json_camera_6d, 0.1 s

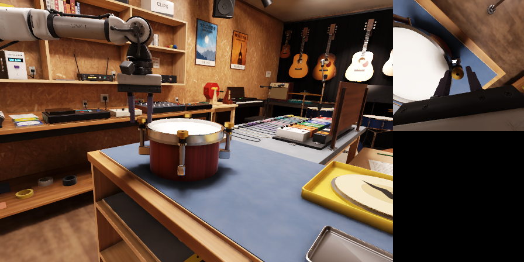R -156 -36 594, -4 97 24, -99 -1 -14, 35. Base. Camera 263, 5 -97 -24
{"arm": {"position": [-0.156, -0.036, 0.594], "rotation": [0.134, 0.241, -0.961, -0.990, -0.009, -0.140], "gripper": 0.035}, "base": [0.000, 0.000, 0.000]}

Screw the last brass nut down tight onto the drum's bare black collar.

{"arm": {"position": [-0.156, -0.036, 0.594], "rotation": [0.590, 0.215, -0.778, -0.806, 0.104, -0.582], "gripper": 0.035}, "base": [0.000, 0.000, 0.000]}
